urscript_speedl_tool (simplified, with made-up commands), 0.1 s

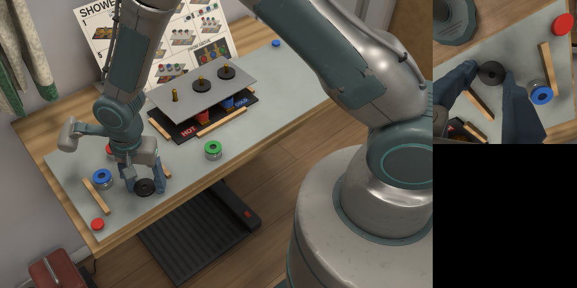R -218 742 573, -8 100 2, -99 -8 8, 53. Camera 773, -3 73 68, 100 4 0

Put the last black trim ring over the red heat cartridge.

speedl(in_tool([0.000, 0.000, 0.000, 0.00, 0.00, 0.00]), a=5)
rq_move(144)
